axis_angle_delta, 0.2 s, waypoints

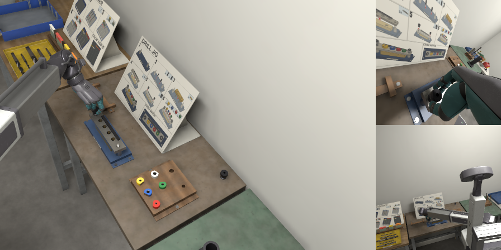R 545 509 93, -1 0 -100, 61 -79 -1, 27, tips 15 26 122, 25 67 123, 6 67 123, -8 28 65, -17 31 56. Base. Camera 361 -523 1093, 36 59 -72, 89 -44 9

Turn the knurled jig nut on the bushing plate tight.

position: 0.0 -0.1 0.0; rotation: 0.01 -0.01 1.00 29.9; gripper: 3.5; thumb: 0.0 -0.4 0.0; index: -0.1 0.6 0.0; middle: 0.0 0.5 0.0; ring: 0.0 0.1 0.3; little: 0.1 0.0 0.1
base: 0.0 0.0 0.0
